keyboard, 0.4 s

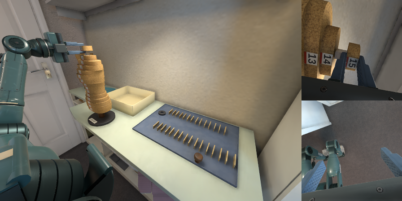R 448 207 -130, 0 100 0, 74 0 -67, 110. L -336 6 589, 60 1 80, 1 -100 0, 21. Base. Head 42 26. Camera 429, 0 44 90, 100 0 0

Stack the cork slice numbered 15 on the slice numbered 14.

L> a1 f4 x5
